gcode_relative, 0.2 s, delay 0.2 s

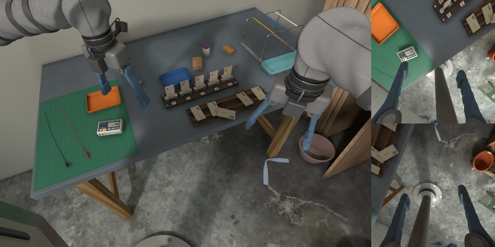R 549 -149 179, -1 2 -100, 13 -99 -2, 124. L 422 252 209, 0 0 -100, 17 -99 0, 124. Camera 205 -152 609, 45 39 -80, 58 -81 -7

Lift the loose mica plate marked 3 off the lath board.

T1 G91 G1 X13.2 Y27.0 Z-9.5 A4.4 B2.5 C-6.4 S44.5
